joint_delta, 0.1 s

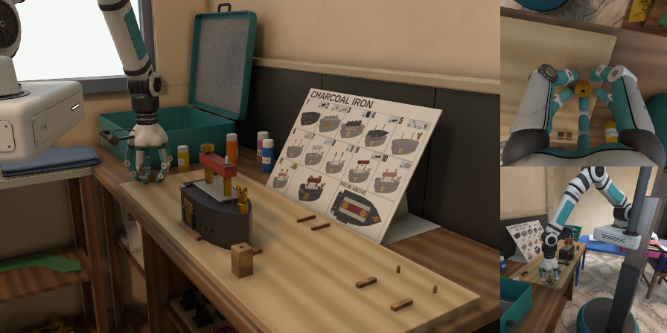R joints -69 52 98 0 29 0, 249 504 35, 0 0 -100, 35 94 0, 42, tips 0 -29 146, 27 -9 146, 17 23 147, -17 23 146, -28 -9 146. Torso joints 768. Base. Camera 398 -746 428, 10 95 -29, 99 -10 -1

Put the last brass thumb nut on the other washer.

R500500500500499500497t500503500i497501500m498498500r501499500l503500500 B500500500
